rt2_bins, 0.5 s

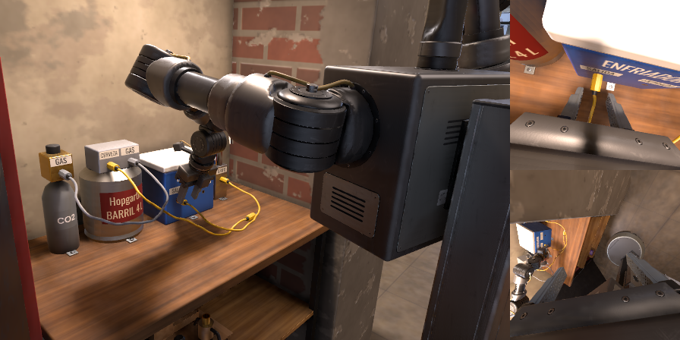R 253 -356 491, 27 28 -92, -59 -71 -38, 110. L 650 184 98, 44 10 -89, 25 -97 1, 42. Camera -338 617 534, 79 -53 -31, -55 -84 5

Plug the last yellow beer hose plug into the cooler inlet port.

0 128 128 128 128 128 128 0 102 93 149 130 121 43 157
